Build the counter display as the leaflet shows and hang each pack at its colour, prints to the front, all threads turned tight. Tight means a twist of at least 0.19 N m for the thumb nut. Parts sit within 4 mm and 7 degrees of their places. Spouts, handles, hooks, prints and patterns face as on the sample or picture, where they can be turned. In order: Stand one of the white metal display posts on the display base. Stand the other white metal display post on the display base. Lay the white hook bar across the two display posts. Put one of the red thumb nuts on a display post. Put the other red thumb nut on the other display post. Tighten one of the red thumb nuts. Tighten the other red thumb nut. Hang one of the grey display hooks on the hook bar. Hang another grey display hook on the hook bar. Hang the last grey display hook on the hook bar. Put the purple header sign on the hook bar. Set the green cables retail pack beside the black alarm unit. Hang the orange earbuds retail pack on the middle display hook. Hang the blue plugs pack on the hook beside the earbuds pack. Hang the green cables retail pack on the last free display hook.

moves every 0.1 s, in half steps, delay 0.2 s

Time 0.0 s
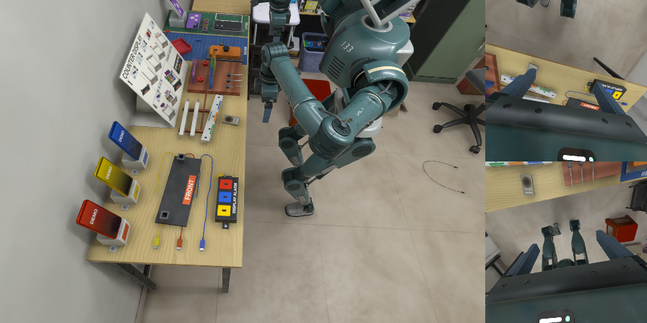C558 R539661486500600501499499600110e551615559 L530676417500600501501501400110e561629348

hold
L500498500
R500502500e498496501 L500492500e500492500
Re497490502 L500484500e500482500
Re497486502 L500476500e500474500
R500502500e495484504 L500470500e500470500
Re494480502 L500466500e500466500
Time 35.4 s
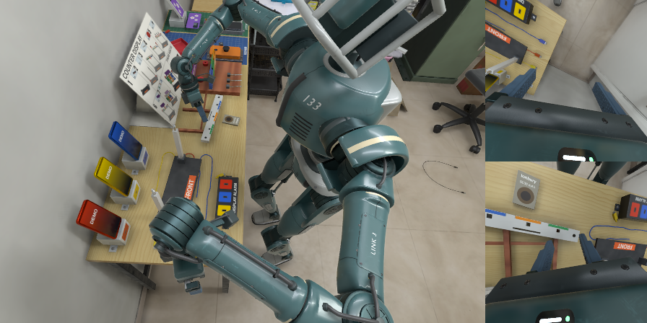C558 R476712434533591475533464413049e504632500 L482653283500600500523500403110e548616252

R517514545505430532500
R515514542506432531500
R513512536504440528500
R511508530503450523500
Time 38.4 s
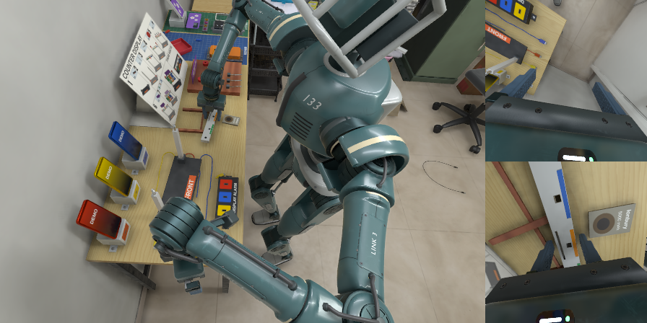C558 R482732451500600501599500483049e512633504 L482653283500600500523500403110e548616251

R500500500500500500460
R500500500500500500461
hold
hold
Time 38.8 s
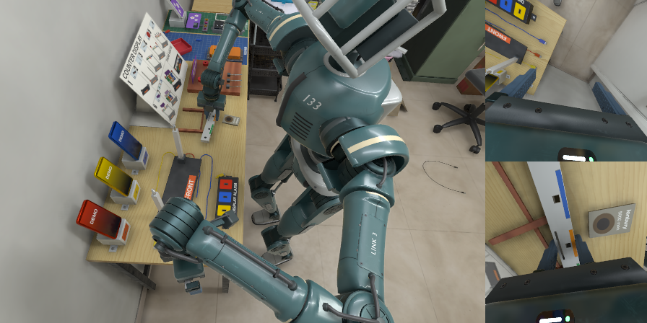C558 R482732451500600501599500483033e512633504 L482653283500600500523500403110e548616251

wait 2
R500478500
R502452499
R499436493
R499432483
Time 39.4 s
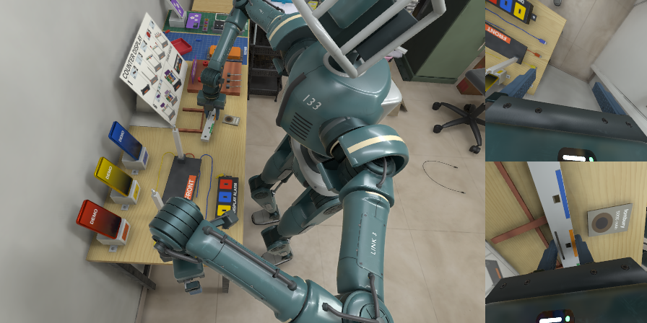C558 R482729451500600501599500483033e512633505 L482653283500600500523500403110e548616251

R495442464
R494456447
R492458425499498498500
R490450409
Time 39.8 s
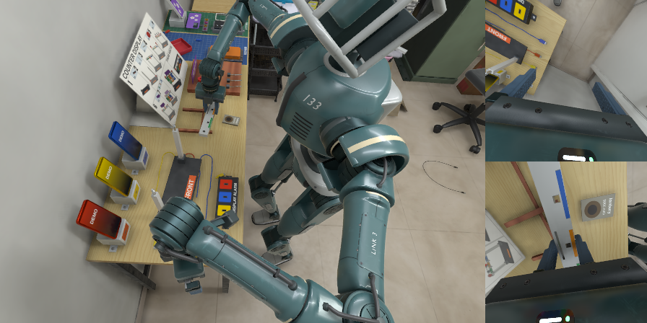C558 R481715444500600501599500483033e512630505 L482653283500600500523500403110e548616251

R490442399500496500500e418496447
R488438390
R488438390500498500500
R488438390499498498500
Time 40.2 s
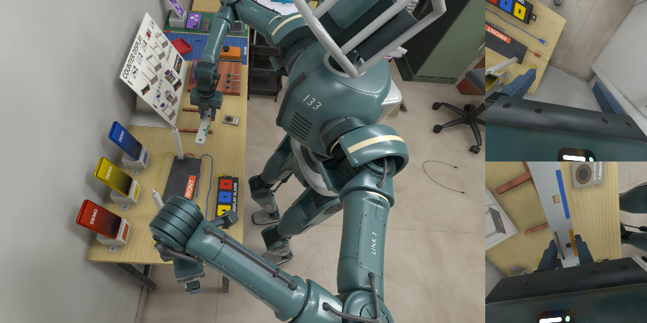C558 R478703423500600501599500485033e496630494 L482653283500600500523500403110e548616252

R488438390497496500500
R488438390
R488438390500498500500e441470399
R488438390500498500500
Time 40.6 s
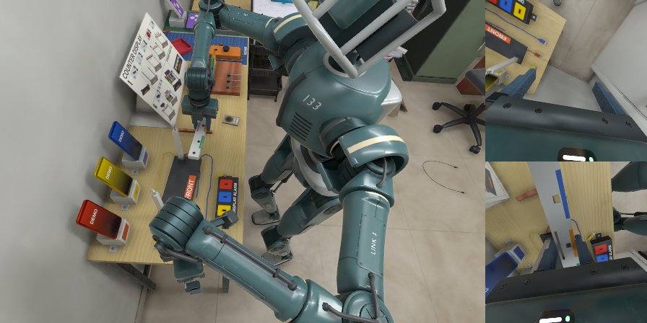C558 R476690400500600500599500487033e480628474 L482653283500600500523500403110e548616252

R489438392500496500500
R490440396
R491448411498498501500
R492460428498498501500
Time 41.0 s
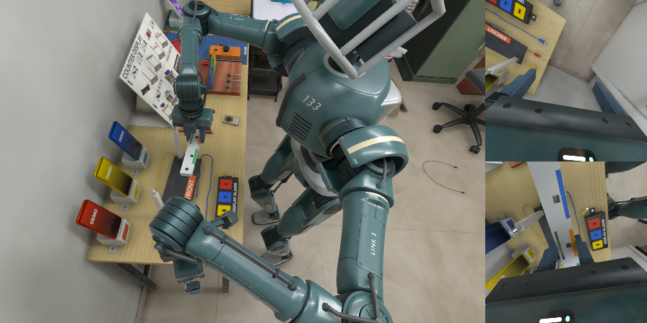C558 R473677376500600501599500489033e471621451 L482653283500600500523500403110e548616252

R494474447
R495488464
R498504481
R499514493
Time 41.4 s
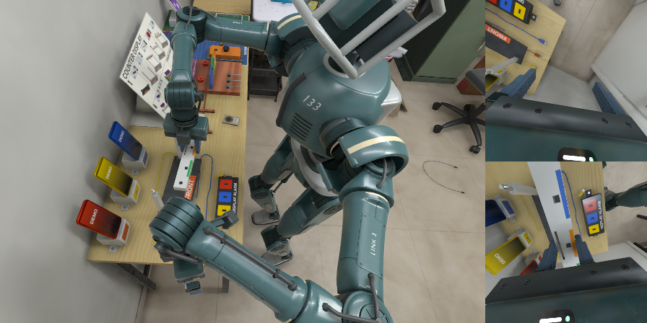C558 R472672365500600500599500490033e470619441 L482653283500600500523500403110e548616252

R500514500
hold
hold
hold
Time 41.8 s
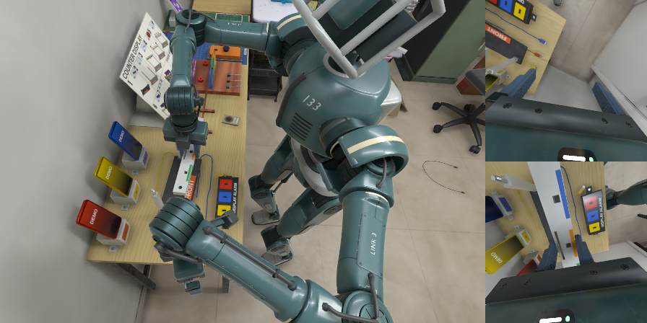C558 R471674363500600500599500490033e469619438 L482653283500600500523500403110e548616252

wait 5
R493500501
R483500501
R470502503
R457504503
R445506505
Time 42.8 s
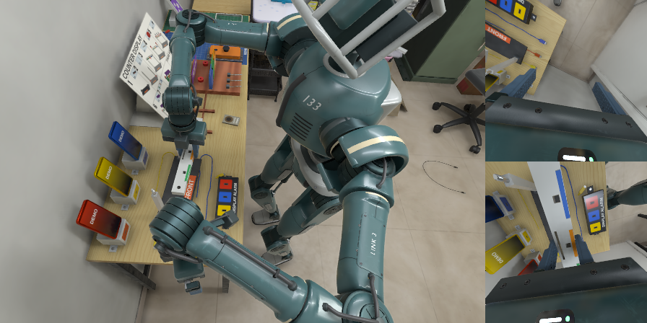C558 R470674363500600500599500490033e469620438 L482653283500600500523500403110e548616252

R440508504
R444506503
R452506504
R467506503
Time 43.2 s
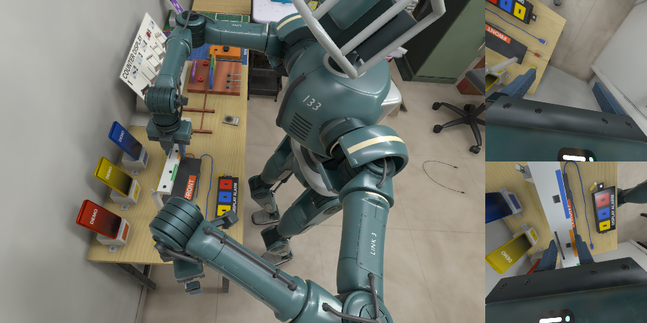C558 R457676364500600500599500490033e469621438 L482653283500600500523500403110e548616252

R478508502
R490508500
R498508501
R500506500
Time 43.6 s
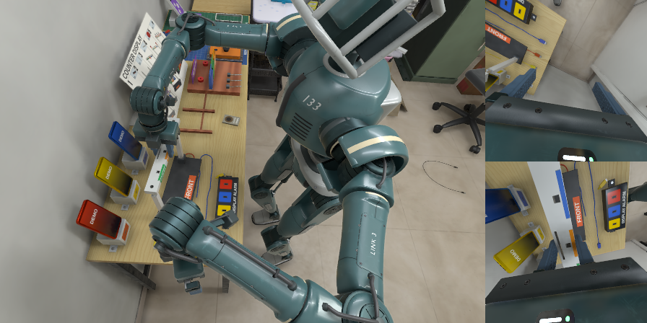C558 R451677365500600500599500490033e469622438 L482653283500600500523500403110e548616252

hold
R503504500501500507500
R504508499501500512500
R504508499500500510500
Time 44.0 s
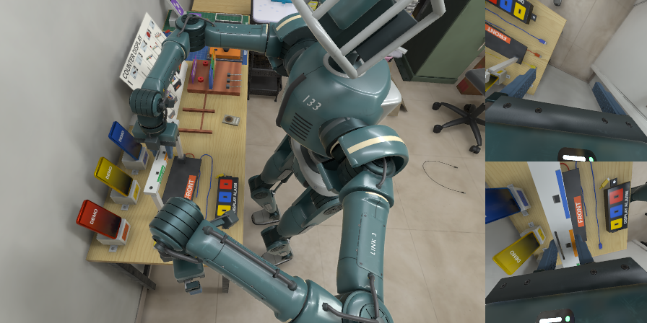C558 R451679365500600500599500490033e469623437 L482653283500600500523500403110e548616252

R502508499
R498512501
R500512500
R502510499
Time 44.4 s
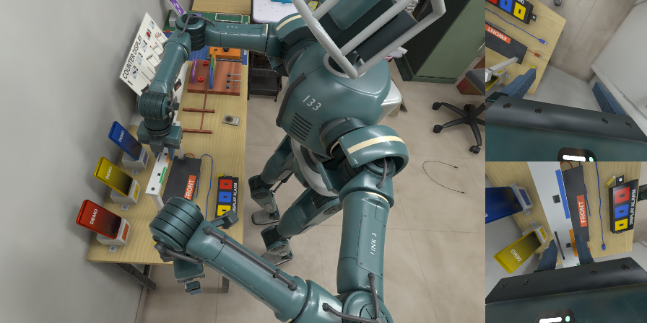C558 R451681365493600501599507490033e469623438 L482653283500600500523500403110e548616252

hold
hold
hold
R499504498500500497500
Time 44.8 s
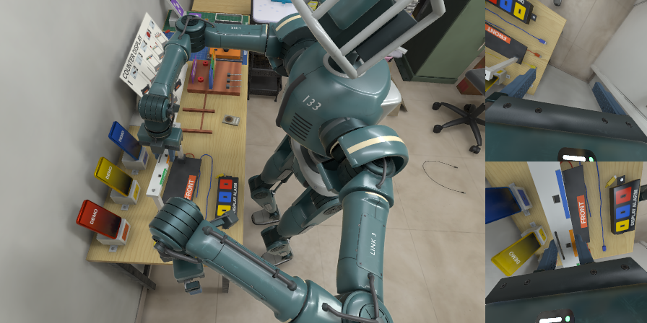C558 R451682365494600501599506490033e469624438 L482653283500600500523500403110e548616252

R497510500499500493500
R498512501498500491500
R498510501499500493500
hold
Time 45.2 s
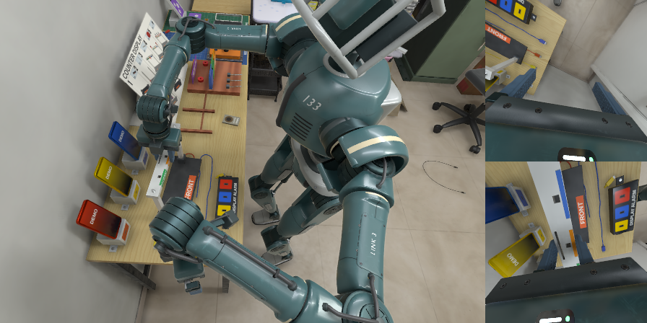C558 R451684365497600500599503490033e469625438 L482653283500600500523500403110e548616252

hold
hold
R500502500500500500515
hold
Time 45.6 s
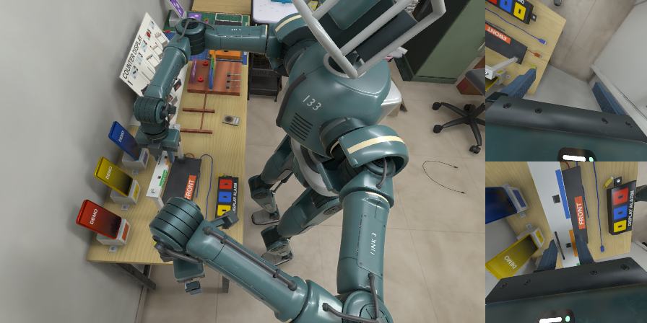C558 R451685365499600501599501490033e469626437 L482653283500600500523500403110e548616252

hold
hold
R500498500
R500488500
R500470500
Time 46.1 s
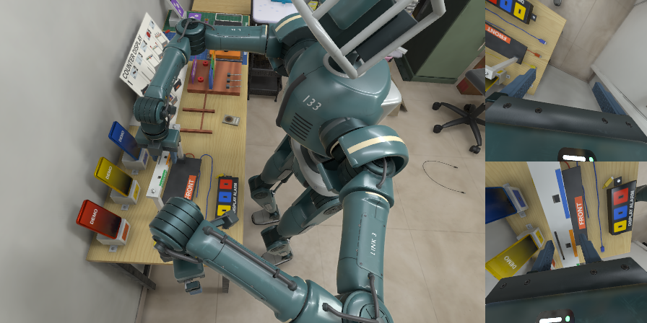C558 R451685365499600501599501490048e469626437 L482653283500600500523500403110e548616252

R500444500
R502424503
R503422513500504500500
R502432526500506497500
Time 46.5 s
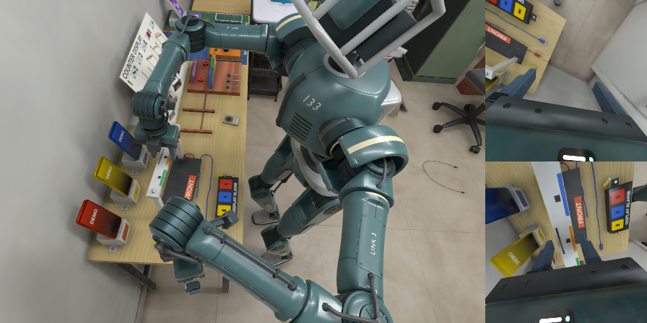C558 R451679365499600501599501490048e469623437 L482653283500600500523500403110e548616252

R503466546500510497500e505478542
R506494566502516499493
R509516589503522498500
R508530605504526495500
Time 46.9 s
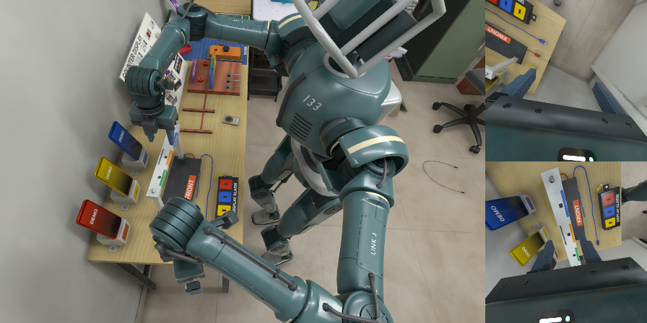C558 R451665370500600501599500485048e470616443 L482653283500600500523500403110e548616252

R508536615504528495500
R511536621503530498500
R511534618503530498500
R511536621504530495500
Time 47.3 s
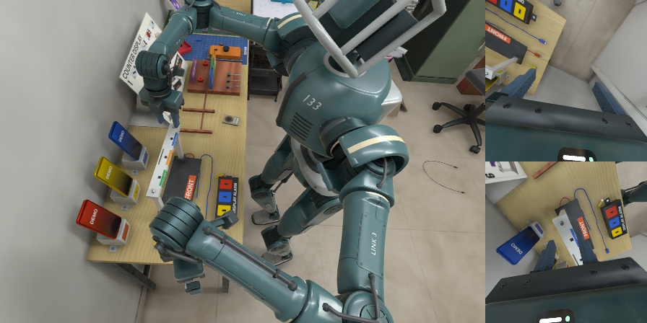C558 R454672395503600502594498465041e477620468 L482653283500600500523500403110e548616251

R511538621504530495500
R511536621505530496500
R511536618505528496500
R511536621504528495500e572506570
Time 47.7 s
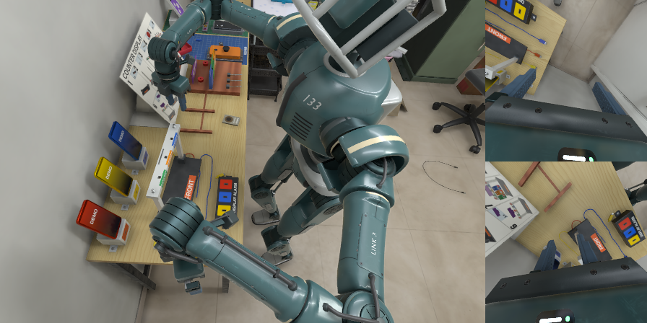C558 R456679421506600503583497445041e490624488 L482653283500600500523500403110e548616251

R511536621502530496500e575502561
R511534621503530498500
R509536619503530498500
R509536619505530496500
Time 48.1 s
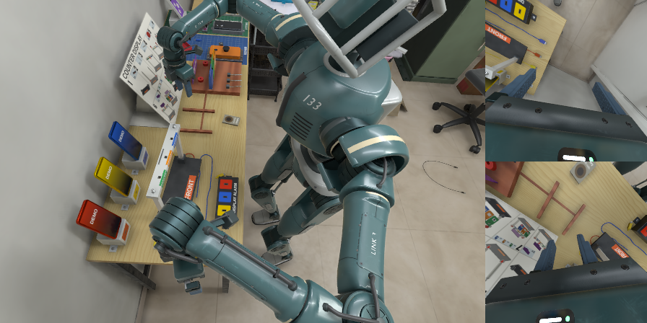C558 R459687447510599503569496428041e506625502 L482653283500600500523500403110e548616251

R511536621505528496500
R511534621503528498500
R511534618503530498500
R511536618504530495500
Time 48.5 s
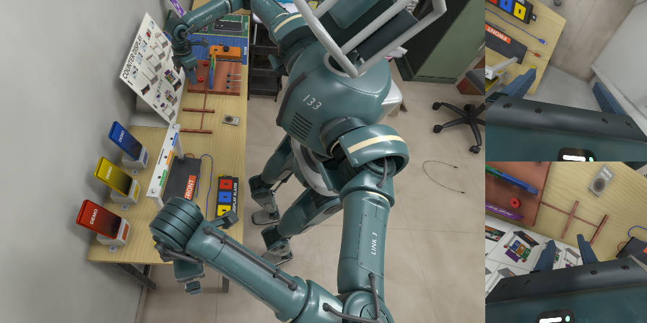C558 R461694473513599504552496415041e519626508 L482653283500600500523500403110e548616251

R509536619502530496500
R509536619503530498500
R511534618503528498500
R510534617503528498500
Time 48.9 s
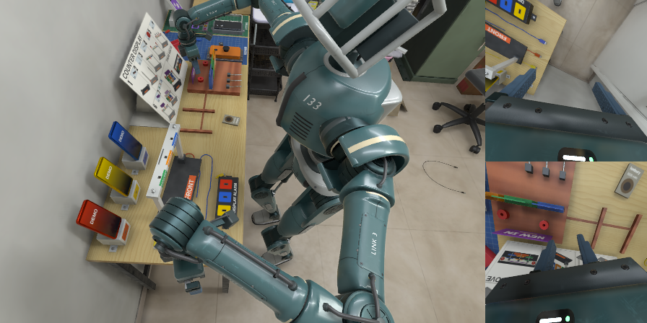C558 R464702499517599502531496405041e525625510 L482653283500600500523500403110e548616251

R508534615505528496500
R509534609505526496500
R507528591503522498500
R505522572503518500500
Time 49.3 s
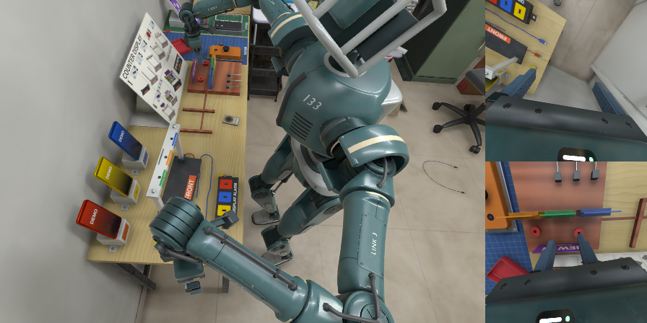C558 R466709524520598500510498401041e522627509 L482653283500600500523500403110e548616251

R504520550503512500500
R500522533502508499500
R499522516
R501520504
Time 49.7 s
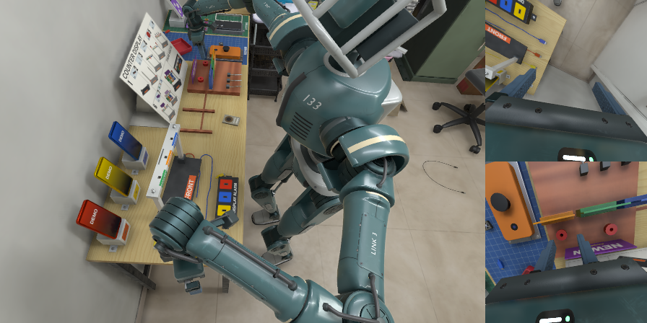C558 R468714538521598499498499400041e516630507 L482653283500600500523500403110e548616251

R500512500
hold
hold
hold
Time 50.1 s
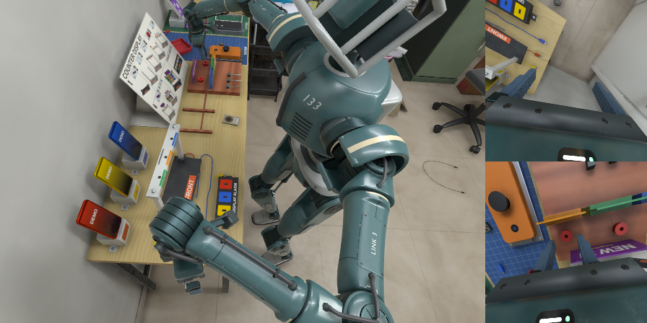C558 R468718539521598499497500400041e515631506 L482653283500600500523500403110e548616251

hold
R500506500500504500500
R500514500500510500500
R500528500500516500500
R503538500500520500500
R503538500500522500500
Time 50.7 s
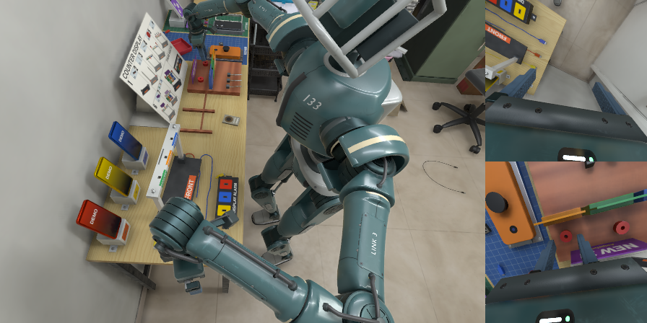C558 R468720539521598498493500400041e513633505 L482653283500600500523500403110e548616251

R501534502501520502500
R501522502501514502500
R500512500
R500504500500502500500
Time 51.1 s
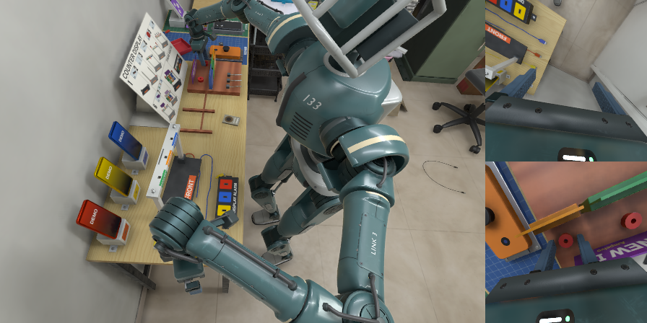C558 R468727539520598496478500402041e510637503 L482653283500600500523500403110e548616251

hold
hold
R500500500500500500460
R500500500500500500460
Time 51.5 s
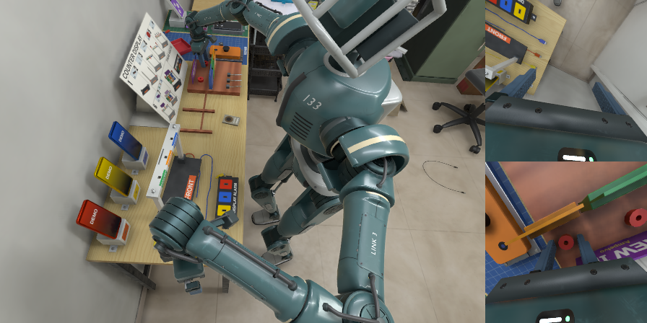C558 R468728539520598495476500403041e510638503 L482653283500600500523500403110e548616251

R500500500500500500462
hold
hold
hold
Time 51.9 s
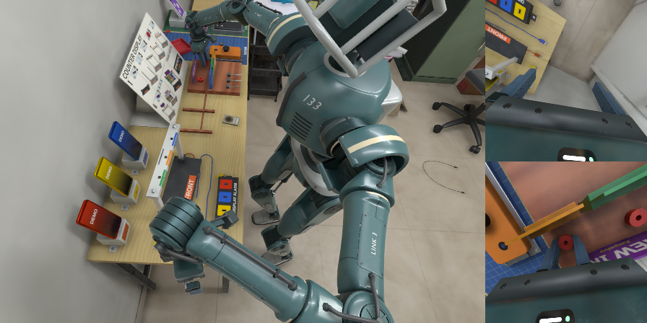C558 R468728539520598495476500403025e510638503 L482653283500600500523500403110e548616251

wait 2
R500476500
R500452497
R499438493500498500500
R498438481499494498500
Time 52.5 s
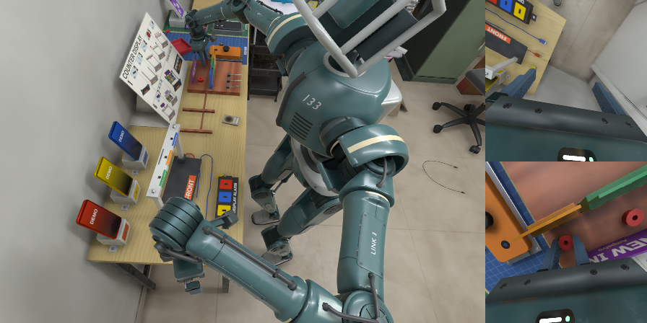C558 R468725539520598495476500403025e511637503 L482653283500600500523500403110e548616251

R496452462499488498500
R496468442500484500500
R494470421500478500500
R491468403500472500500
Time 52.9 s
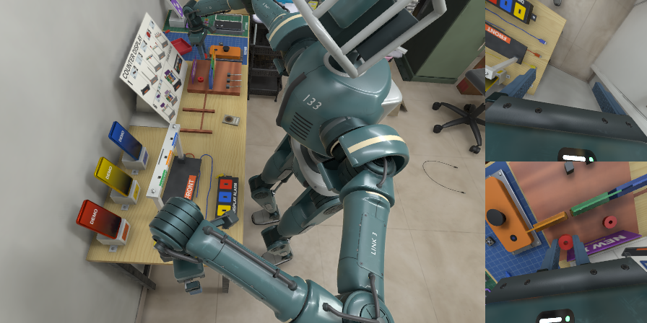C558 R468714533520598497482500402025e518629508 L482653283500600500523500403110e548616251

R490464389499468498500
R492462385499466498500
R490460383499466498500
R490462383499466498500
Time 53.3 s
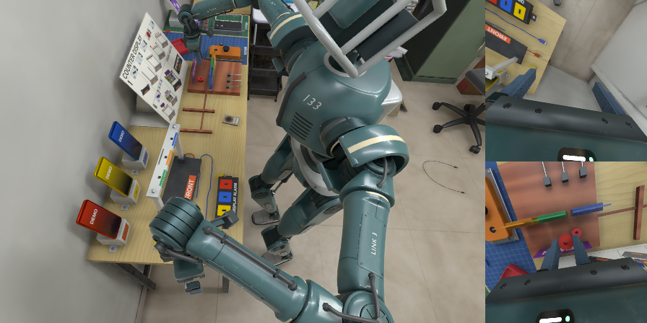C558 R465705509520598502507501400025e524626510 L482653283500600500523500403110e548616251

R489462382499466498500
R487462383500466500500
R489462382499466498500
R489460382499466498500e444502477
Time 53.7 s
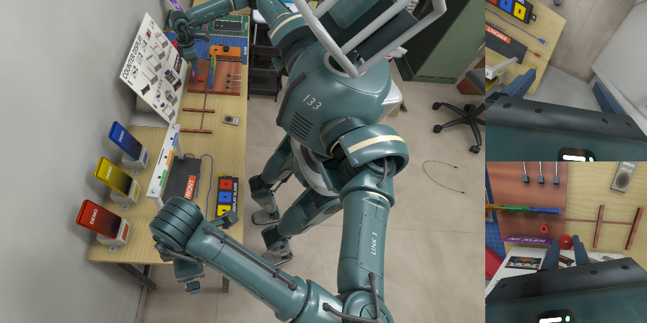C558 R463697484519598507532501405025e519627508 L482653283500600500523500403110e548616251

R489460385499466498500e439500471
R489460382500466500500e429498461
R489462382500466500500
R487460383500466500500
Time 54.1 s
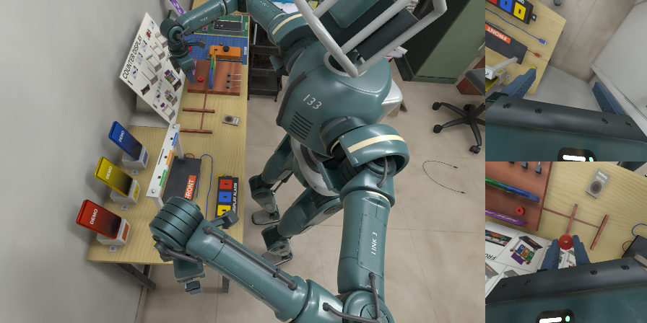C558 R460690462518598511552500415025e510627504 L482653283500600500523500403110e548616251

R489462385499466498500
R489462382499466498500
R488460380500466500500
R488464390500470500500
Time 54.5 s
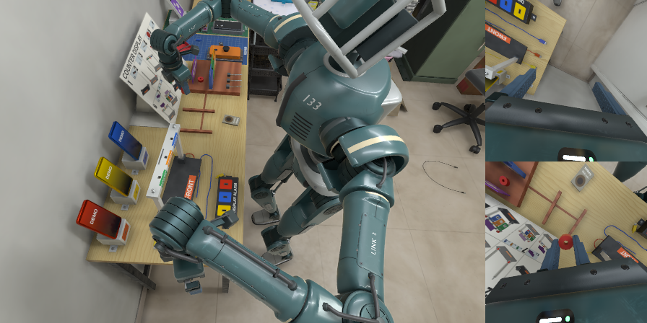C558 R457680433514598516574500433025e490626488 L482653283500600500523500403110e548616252

R494476431498480501500
R499492476
hold
hold
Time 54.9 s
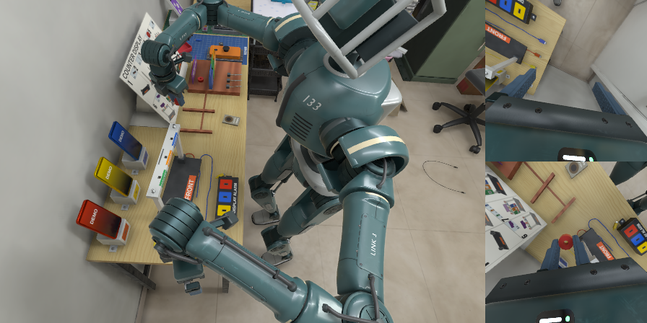C558 R456675418511598518583500445025e481625476 L482653283500600500523500403110e548616251

hold
hold
R495484451499486498500e478472459 Le502500499
R489468402499472498500e457444412
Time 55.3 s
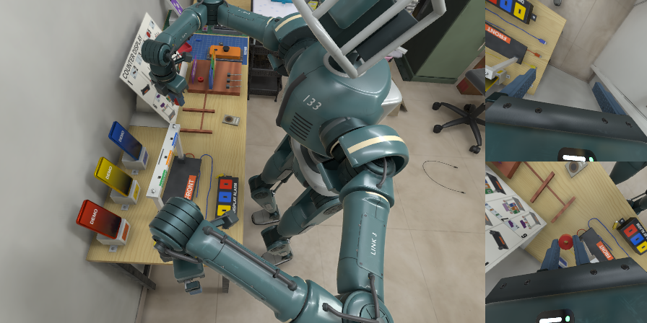C558 R456675418511598517583500445025e481625477 L482653283500600500523500403110e548616251

R487458379501466502500e455442390
R488460380501466502500e466458387
R489460382500464500500e477454386
R487460383497466500500e487458386
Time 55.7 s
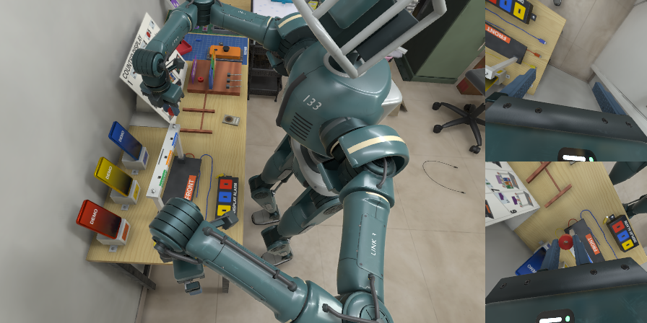C558 R453667395508598520594500465025e472615456 L482653283500600500523500403110e548616251

R487460383498466501500
R489462382498466501500e507468378
R489462382498466501500e520464376
R487462383498466501500
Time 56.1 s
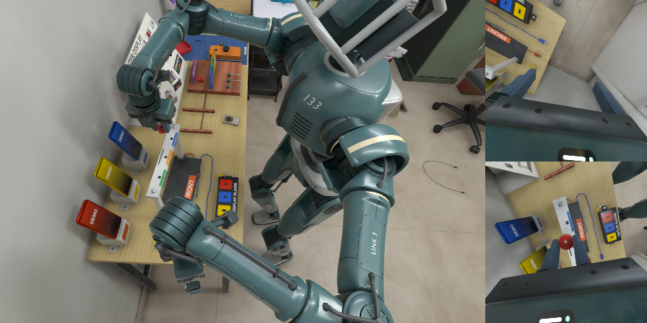C558 R450659370503598521599499490025e471607430 L482653283500600500523500403110e548616251

R489466392498468501500
R490476406498472501500
R491500426498478501500
R492530448500484500500
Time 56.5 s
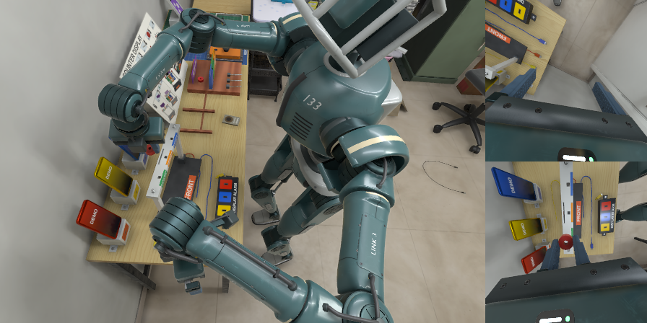C558 R448652347498598521599499513025e479604404 L482653283500600500523500403110e548616251

R494562469500492500500
R496584485
R499584496498498501500
R500568500
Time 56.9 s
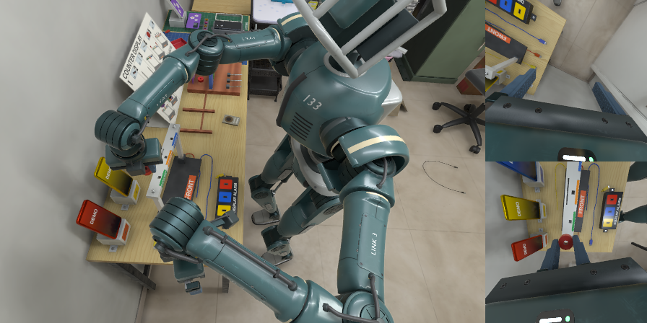C558 R447663339497598521598499520025e482611395 L482653283500600500523500403110e548616251

R500544500
R500522500
hold
hold
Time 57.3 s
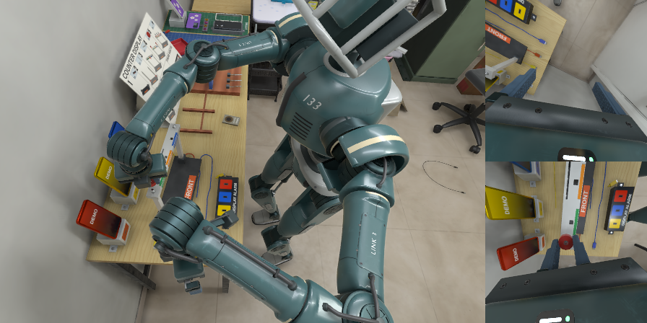C558 R447674339496598520598500521025e481616396 L482653283500600500523500403110e548616251

hold
hold
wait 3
R499504493
R499508486
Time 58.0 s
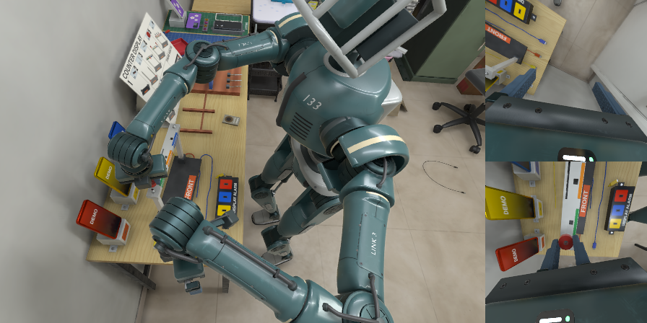C558 R447674339496598520598500521025e481616396 L482653283500600500523500403110e548616251

R501514482498500501500
R501514484
R501514492
R500514497
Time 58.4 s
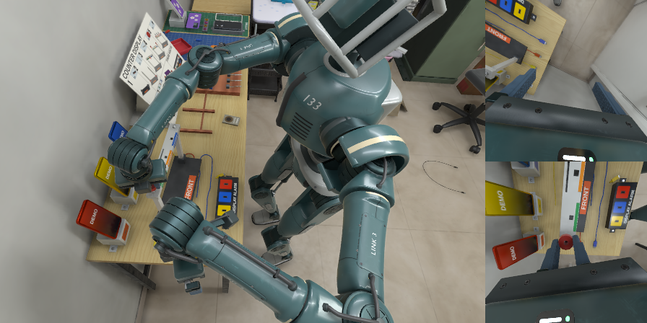C558 R447676336496598519598500521025e483618392 L482653283500600500523500403110e548616251

R500512500
R500508500
hold
R498502501
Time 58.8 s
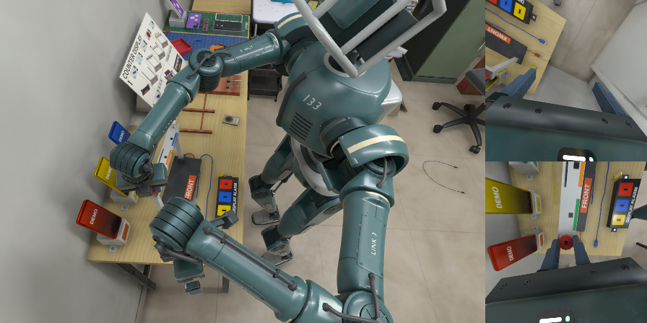C558 R447678335496598519598500521025e483619392 L482653283500600500523500403110e548616251

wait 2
R499502498500500500517
hold
R500502500
hold
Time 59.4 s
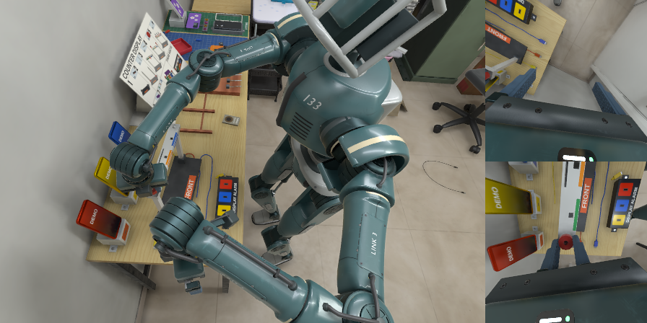C558 R447679335496598519598500521032e483620392 L482653283500600500523500403110e548616251

R498498501
R500486500
R500470500
R500444500
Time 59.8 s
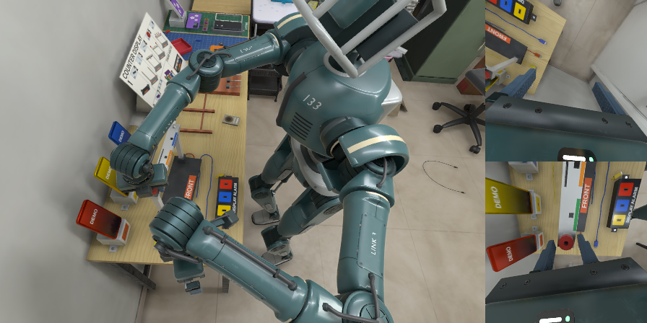C558 R447678335496598519598500521042e483619392 L482653283500600500523500403110e548616251

R501424502
R504420512500498500500
R504432528500496500500
R504460548499492498500
